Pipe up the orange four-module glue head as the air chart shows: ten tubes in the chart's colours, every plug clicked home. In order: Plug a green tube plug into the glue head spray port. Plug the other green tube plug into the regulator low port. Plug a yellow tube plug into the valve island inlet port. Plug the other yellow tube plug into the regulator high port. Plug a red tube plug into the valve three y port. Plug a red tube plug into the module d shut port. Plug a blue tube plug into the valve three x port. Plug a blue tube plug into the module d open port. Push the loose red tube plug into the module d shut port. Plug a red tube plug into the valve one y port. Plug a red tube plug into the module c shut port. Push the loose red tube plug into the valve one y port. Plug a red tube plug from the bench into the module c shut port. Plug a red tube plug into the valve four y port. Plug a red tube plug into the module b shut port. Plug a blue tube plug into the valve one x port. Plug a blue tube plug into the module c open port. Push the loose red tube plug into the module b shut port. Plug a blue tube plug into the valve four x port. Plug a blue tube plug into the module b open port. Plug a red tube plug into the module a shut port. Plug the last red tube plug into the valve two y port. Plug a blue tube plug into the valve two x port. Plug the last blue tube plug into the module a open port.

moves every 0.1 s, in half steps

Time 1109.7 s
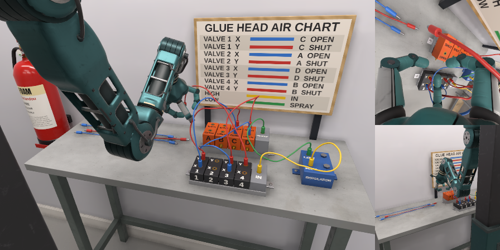C528 R495593441544588520587464466038t500472636i524514637m477514636e462571373

hold
hold
hold
hold
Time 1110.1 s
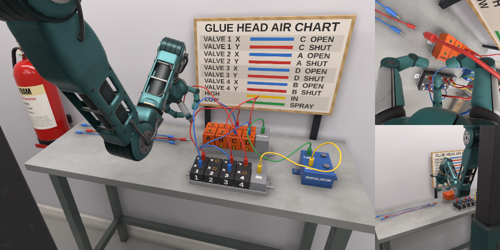C528 R495593441544588520587464466038t500472636i524514637m477514636e462571373

Ri501500499
hold
hold
hold
